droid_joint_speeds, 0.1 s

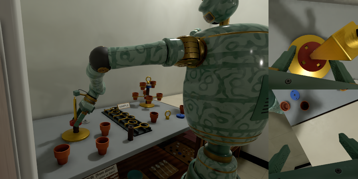R joints 127 55 -99 100 -116 128 -90, 454 -298 410, 1 0 -100, 100 0 1, 110. L joints 80 73 -106 89 76 -87 -35, 418 597 79, 1 56 -83, 100 -5 -2, 74. Torso joints 346. Base. Camera -362 701 408, 85 -49 -20, -49 -87 4

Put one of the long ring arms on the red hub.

[0.00, 0.00, 0.00, 0.00, 0.00, 0.00, 0.00, 0.00, 0.09, 0.05, 0.04, 0.15, 0.09, -0.21, 0.08, 0.33, 0.000, 0.000, 0.000, 0.00]
